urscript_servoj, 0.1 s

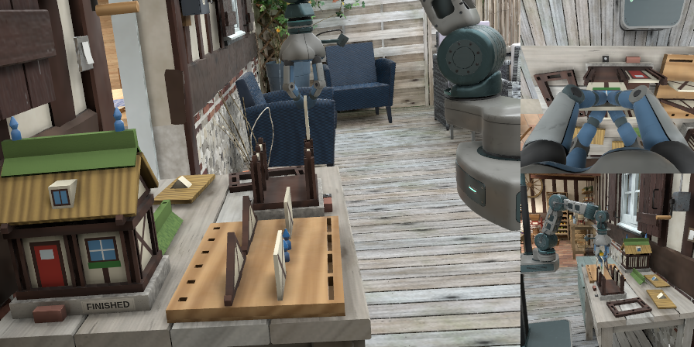R joints 74 -43 17 95 -2 68 -73, 442 -354 245, 1 1 -100, 72 69 1, 10, tips 0 -14 156, 14 0 157, 0 15 157, -15 0 156. Torso joints 585. Base. Camera 459 1105 460, 7 -96 -25, -99 -5 -10
servoj([1.2974, -0.7590, 0.2892, 1.6562, -0.0379, 1.1953, -1.2703])
rq_move(240)
set_thumb([0.000, -0.014, 0.156])
set_index([0.014, 0.000, 0.157])
set_middle([0.000, 0.015, 0.157])
set_ring([-0.015, 0.000, 0.156])
set_torso([0.585])
set_base([0.000, 0.000, 0.0000])

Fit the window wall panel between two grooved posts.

servoj([1.3022, -0.7691, 0.3003, 1.6855, -0.0328, 1.1473, -1.2770])
rq_move(255)
set_thumb([0.000, -0.003, 0.150])
set_index([-0.007, 0.001, 0.144])
set_middle([0.001, -0.007, 0.144])
set_ring([0.005, 0.001, 0.144])
set_base([0.000, 0.000, -0.0001])
